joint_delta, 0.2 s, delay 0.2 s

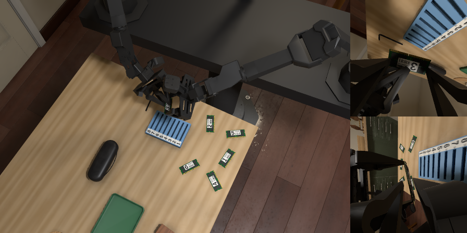R joints 34 24 121 114 34 104, 400 -114 128, 26 79 -56, 23 -61 -76, 18. L joints 55 47 66 25 29 -35, 407 -102 133, 20 -64 -74, 95 30 -1, 64. Camera 852 153 1162, -37 -19 -91, -40 92 -3

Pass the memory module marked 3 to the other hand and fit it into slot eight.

R500502500506498498482 L499499500500500499497
